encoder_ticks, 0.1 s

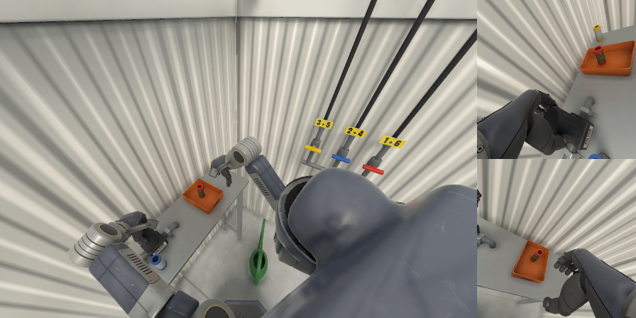R joints 69 33 -54 119 32 -96 6, 440 -309 225, 0 0 -100, 100 -1 0, 60, tips 15 9 124, 21 84 125, 4 84 125, -13 84 122, -28 87 109. L joints -74 49 80 96 -27 -72 -37, 503 13 141, 0 0 -100, -92 38 0, 47, tips 17 -16 124, 21 -79 125, 4 -78 125, -13 -72 122, -27 -74 109. Torso joints 704. Base. Camera 92 -61 722, 53 -52 -68, -70 -71 0
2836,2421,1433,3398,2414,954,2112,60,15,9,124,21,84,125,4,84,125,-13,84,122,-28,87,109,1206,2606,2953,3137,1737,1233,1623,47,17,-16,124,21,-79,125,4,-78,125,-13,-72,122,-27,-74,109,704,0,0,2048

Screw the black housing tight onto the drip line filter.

2836,2420,1432,3397,2413,955,2111,60,15,9,124,21,85,125,4,85,125,-13,85,122,-28,87,109,1361,2601,2881,3065,1903,1047,1293,32,17,-48,116,21,-60,122,5,-68,123,-13,-73,122,-27,-74,109,705,0,0,2048
